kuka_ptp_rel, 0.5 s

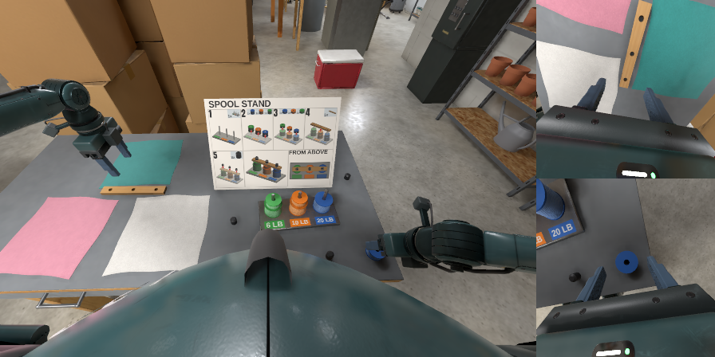R joints 69 82 -114 135 -149 55 75, 310 -305 869, 35 1 -94, 0 -100 -1, 72. L joints 85 57 -97 69 92 -79 -78, 526 435 955, -1 -1 -100, 100 1 -1, 67. Torso joints 466. Base. Head 0 50. Camera 106 0 1389, 64 0 -77, 0 -100 0

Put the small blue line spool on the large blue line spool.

R: PTP_REL {A1 -3.01, A2 -3.16, A3 -0.73, A4 -3.42, A5 -3.99, A6 -1.43, A7 3.18}
R: GRIP(70.7)
